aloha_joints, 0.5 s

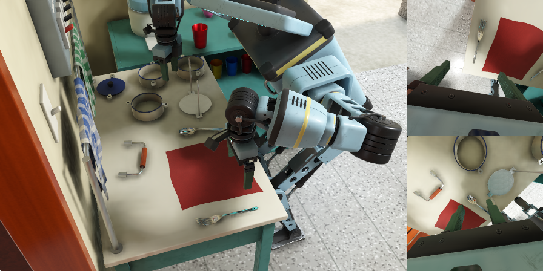R joints 152 18 -94 92 -62 94 -63, 473 -38 357, 0 0 -100, -67 -74 0, 50. L joints 26 109 27 113 115 -99 31, 395 431 344, 0 0 -100, 0 -100 0, 110. Torso joints 310. Base. Camera 662 1095 1145, -18 -70 -69, -96 28 -3
[0.458, 1.908, 0.469, 1.968, 2.016, -1.731, 0.535, 1.00, 2.660, 0.311, -1.636, 1.609, -1.085, 1.642, -1.101, 0.46, 0.310, 0.000, 0.000, 0.000]

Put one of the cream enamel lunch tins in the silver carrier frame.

[0.458, 1.908, 0.469, 1.968, 2.016, -1.731, 0.536, 1.00, 2.700, 0.437, -1.670, 1.726, -1.066, 1.626, -0.805, 0.46, 0.310, 0.000, 0.000, 0.000]
